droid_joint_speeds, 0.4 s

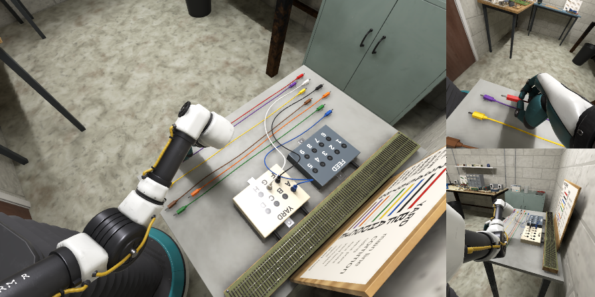R joints 38 8 67 50 -104 -46, 506 -167 49, -38 17 -91, 46 89 -3, 0, tips 17 38 106, 20 53 107, 7 45 63, -10 43 56, -22 42 51. Torso joints 428. Base. Camera 292 -471 694, 40 25 -88, 45 -89 -5

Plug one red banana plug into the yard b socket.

[-0.26, 0.29, 0.70, -0.45, 0.17, 0.23, 1.00, 0.000, 0.009, -0.006, 0.002, -0.010, -0.006, 0.000, 0.000, 0.000, 0.000, 0.000, 0.000, 0.000, 0.000, 0.000, 0.000, 0.000, 0.000, 0.000]
